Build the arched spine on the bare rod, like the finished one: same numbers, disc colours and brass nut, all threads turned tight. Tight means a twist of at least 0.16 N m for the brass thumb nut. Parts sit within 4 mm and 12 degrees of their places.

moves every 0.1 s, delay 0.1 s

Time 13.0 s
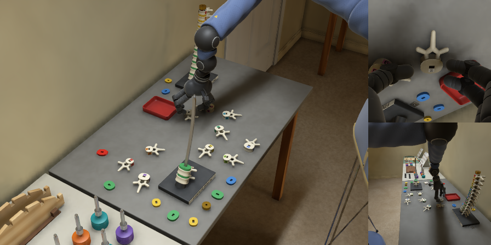C539 R511793634481597517405487470050t500463661i515536662m485536662e596659686

R499511502e502518503
R500505500
R499502500t500504499i500496498m500496498
Rt500511499i500488498m500488498
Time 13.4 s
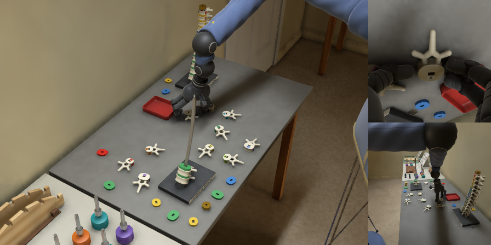C539 R509798635480596518405486471050t500463660i515536662m485536662e596665687

R500501499t500502500i500499500m500499500
Rt500506498i500494498m500494498
Rt500507497i500494497m500495497
Rt500508498m500493497
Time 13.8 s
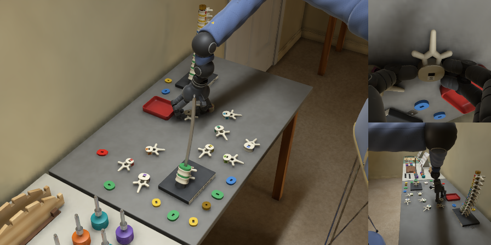C539 R509799636480596518405486471039t500469658i515531661m485530661e595665687

hold
Rt500507498
hold
hold
